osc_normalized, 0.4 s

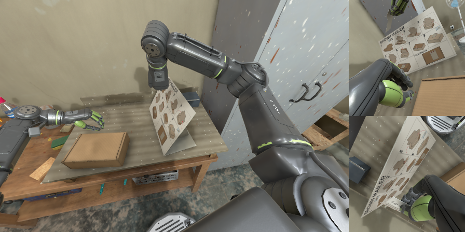R 577 -183 423, 89 -23 -40, -39 9 -92, 0, tips 15 40 125, 22 51 126, 4 53 124, -12 46 122, -28 49 110. L 588 145 235, -7 -42 -91, -17 90 -40, 5, tips 14 -37 124, 21 -56 126, 4 -56 125, -12 -57 121, -28 -59 109. Base. Head -24 43. Camera 101 -33 659, 67 -30 -68, -41 -91 0

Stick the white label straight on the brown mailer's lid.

[-0.038, 0.193, -0.206, -0.128, 0.128, 0.204, 1.00, 0.000, 0.000, 0.000, 0.000, 0.000, 0.000, 0.000, 0.000, 0.000, 0.000, 0.000, 0.000, 0.000, 0.000, 0.000, 0.001, 0.004, -0.001, 0.000, 0.000, 0.000, 0.91, 0.000, 0.000, 0.000, 0.000, 0.000, 0.000, 0.000, 0.000, 0.000, 0.000, 0.000, 0.000, 0.000, 0.000, 0.000, 0.000, 0.000, 0.000, 0.000, 0.000]
